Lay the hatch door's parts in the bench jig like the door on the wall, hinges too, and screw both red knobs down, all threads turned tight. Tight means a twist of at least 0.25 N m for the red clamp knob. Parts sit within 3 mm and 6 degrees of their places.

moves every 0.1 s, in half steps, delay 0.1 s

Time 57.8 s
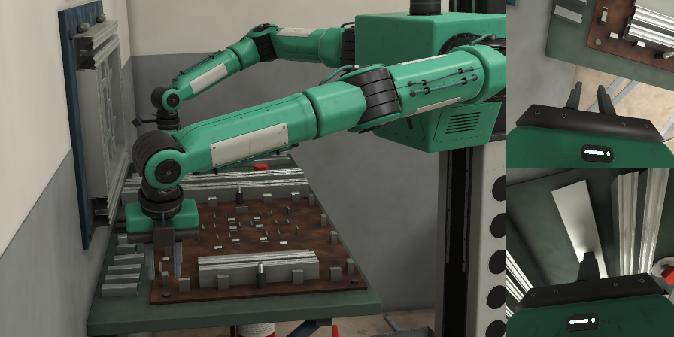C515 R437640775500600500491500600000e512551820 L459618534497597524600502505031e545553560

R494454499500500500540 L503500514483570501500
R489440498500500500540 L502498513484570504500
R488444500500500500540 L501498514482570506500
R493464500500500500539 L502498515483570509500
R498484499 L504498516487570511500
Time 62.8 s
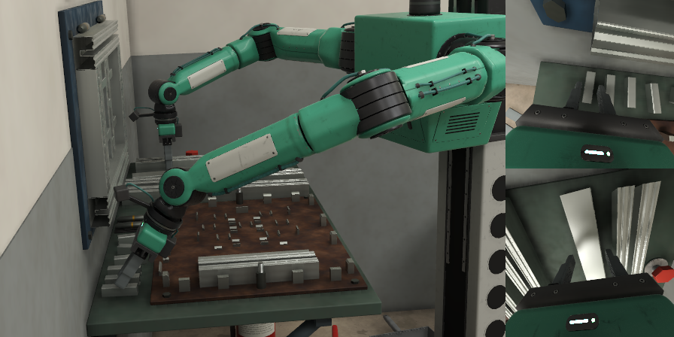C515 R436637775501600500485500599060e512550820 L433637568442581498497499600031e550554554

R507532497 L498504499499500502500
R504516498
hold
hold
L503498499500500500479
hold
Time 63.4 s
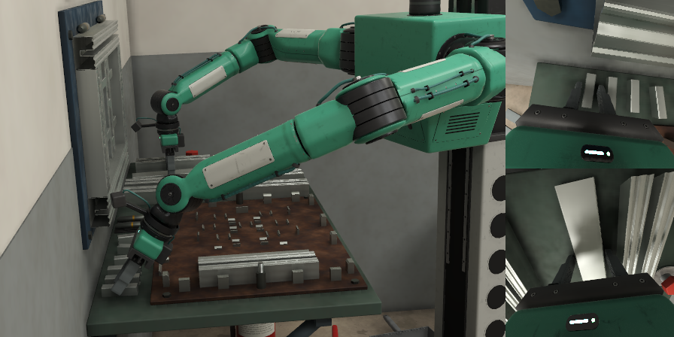C515 R437643775501600500483500598060e511552819 L432638567441581498496500600031e549557556

hold
hold
R503496499500498500480
hold
hold
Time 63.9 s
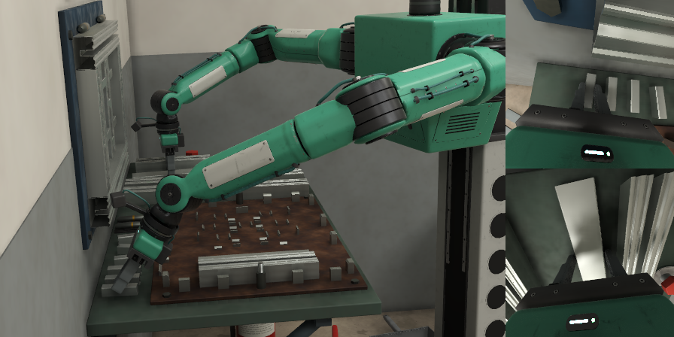C515 R437643775501600500482500598050e511552819 L431638567442581498496500600018e549557556

hold
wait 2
R503478499
R504458493
R512446468499502502500
R524444437
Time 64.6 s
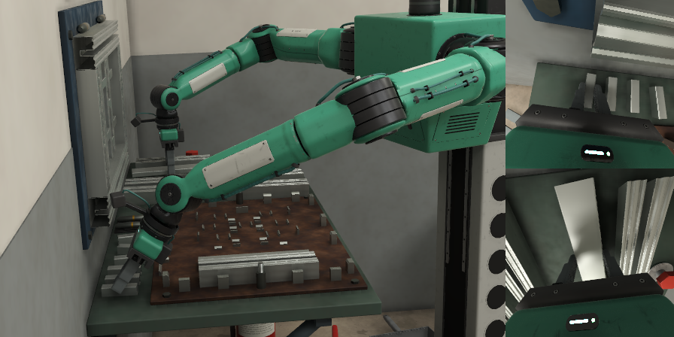C515 R438637773501600500482500598051e512551820 L431638567442581498496500600018e549557556

R534442408e483484485
R541442389500502500500e469480474
R544458380e458484465
R547474376e450486456
R546488374e443484447
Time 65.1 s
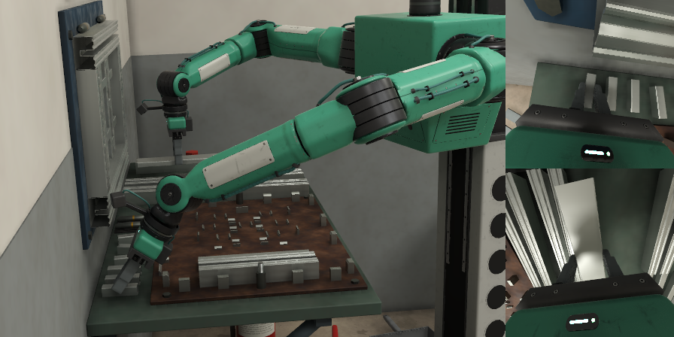C515 R447626749500600500484500599051e508548817 L432638567442581498496500600018e549557556

R547494372500502500500
R549496373
R549496373498502499500
R547496372498502499500e434490411
R547496372e435490402
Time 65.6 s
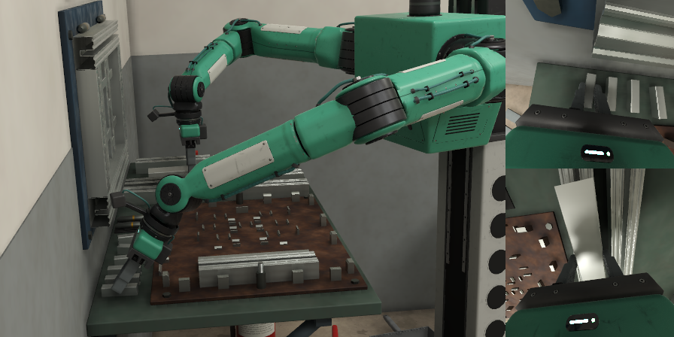C515 R460626713501600500486500599051e490544797 L431638567442581498496500600018e549557556

R546496374e440492398
R549496373500502500500e445496394
R548496375e450498386
R547496372497502501500e457498381
R546496374497502501500e466498379
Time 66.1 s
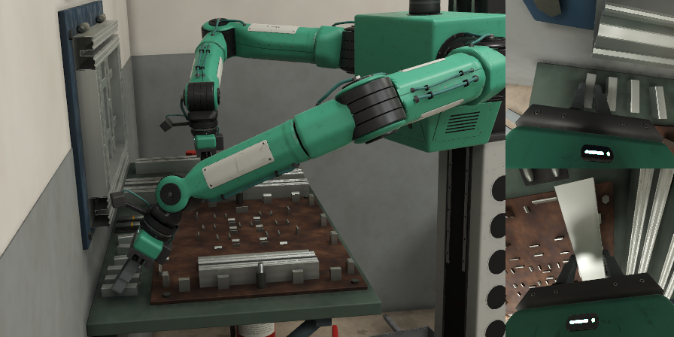C515 R471625684501600501487499599051e479543775 L431638567442581498496500600018e549556556

R548496375e473502379
R548496375500502500500e480508371
R548498375e488510369
R546498374e497510370
R547502376499502502500e505514375
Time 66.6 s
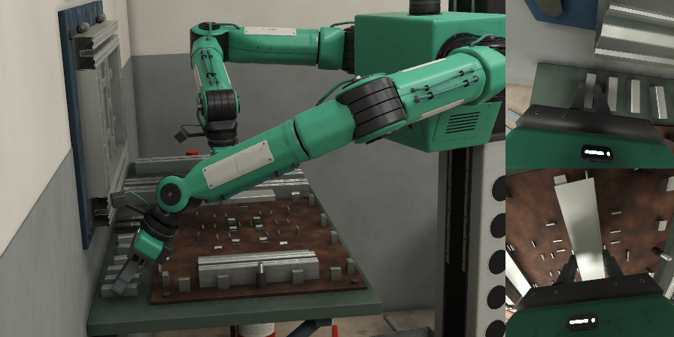C515 R482625651501600501489499599051e472543742 L431638567442581498496500600018e549556556

R546512378e515520371
R543524381497502501500e522530375
R538538394e526536392
R532544412e526538406
R522540436
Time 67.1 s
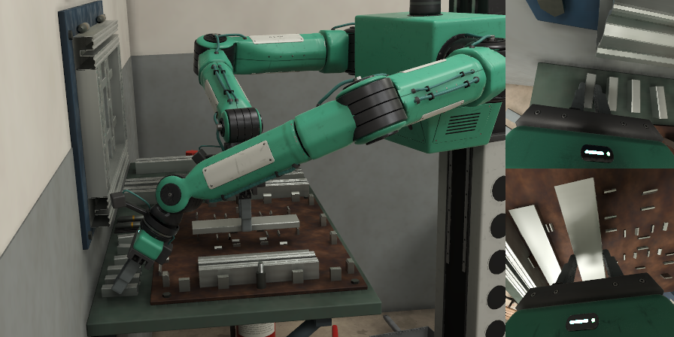C515 R494632620501600501490499600051e477548710 L432638567442581498496500600018e549556556

R513526459500502500500
R506512483
R502502497
hold
hold
hold
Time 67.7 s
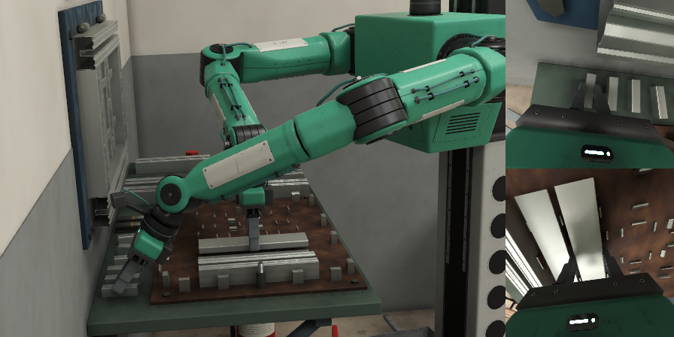C515 R496638612501600501491499600051e481554699 L432638567442581498496500600018e549556556

hold
R497496505
R498496508
R499496506
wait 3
R502500501
R502506501
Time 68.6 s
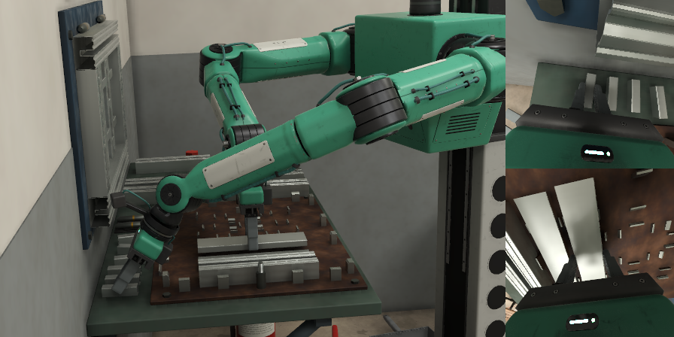C515 R496638613501600501491499600051e481554700 L432638567442581498496500600018e549556556

R502508501497498501500
R502508501
R501508503
R501510503
R501506503
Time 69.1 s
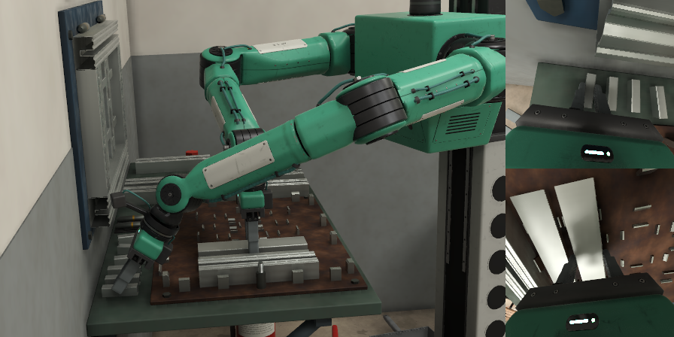C515 R496640613501600500490501600051e481556700 L432638567442581498496500600018e549556556

R501502503
R501500503500500500500
hold
hold
R501496503
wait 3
R501498503500500500510
R501498503500500500506
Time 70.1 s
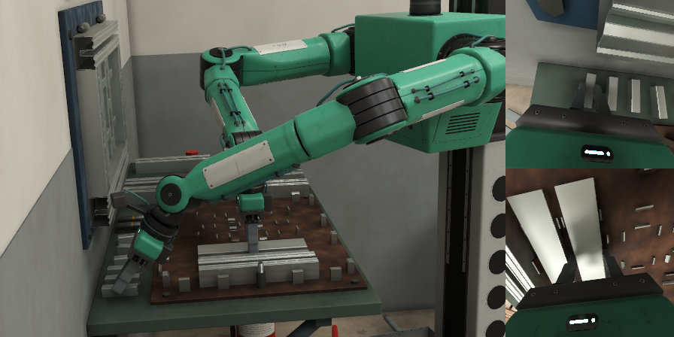C515 R496641613501600500491500600051e481556700 L432638567442581498496500600018e549556556

hold
R502498501
R502492501
R502472501
R502454515
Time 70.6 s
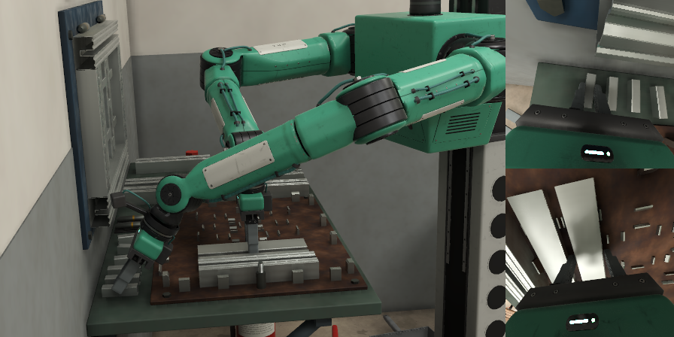C515 R496641613501600500491500600057e481556700 L432638567442581498496500600018e549556556

R502446548
R499448583e473460575 Le497506505
R500450612e472458597
R501460629500500500492e474466617
R501478638e480476626
